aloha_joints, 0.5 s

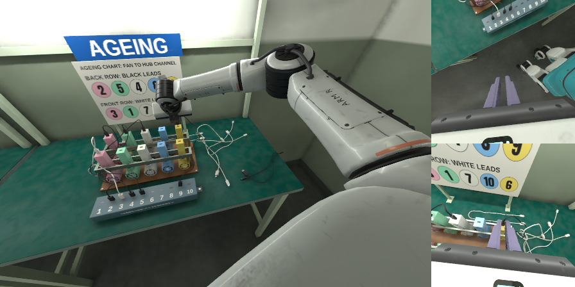R joints 104 21 -115 75 -114 63 -98, 705 -180 204, 62 -19 -76, -29 -96 0, 11. L joints 118 67 -84 120 117 -111 25, 329 292 340, 0 0 -100, -56 -83 0, 14. Torso joints 390. Base. Head -31 42. Camera 141 -43 566, 63 -39 -67, -52 -85 0
[2.066, 1.174, -1.469, 2.101, 2.042, -1.937, 0.437, 0.11, 1.807, 0.374, -2.007, 1.314, -1.982, 1.092, -1.718, 0.09, 0.390, 0.000, 0.000, 0.000, -0.546, 0.735]

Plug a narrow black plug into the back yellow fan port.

[2.066, 1.175, -1.469, 2.102, 2.042, -1.937, 0.437, 0.11, 1.807, 0.373, -2.007, 1.314, -1.983, 1.092, -1.717, 0.00, 0.391, 0.000, 0.000, 0.000, -0.547, 0.735]
